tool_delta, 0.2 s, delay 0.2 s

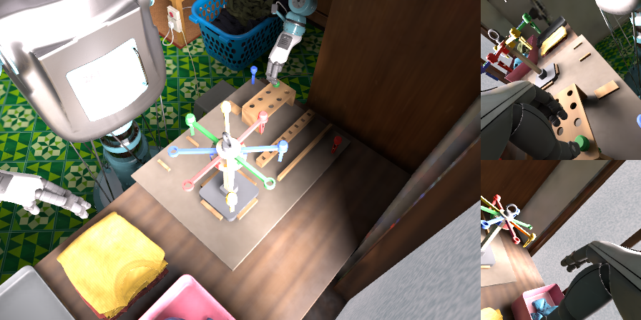R -327 638 285, 34 94 -4, 93 -34 -11, 96, tips 15 -12 123, 21 106 124, 4 106 125. L 127 852 847, 0 100 -1, 46 1 89, 37, tips 15 -21 124, 21 -73 125, 4 -73 125. Base. Camera 991, 1 85 53, 100 -2 0

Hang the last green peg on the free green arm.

R500500500m500500500 L498505502499500499501t500500500i500501500m500500500
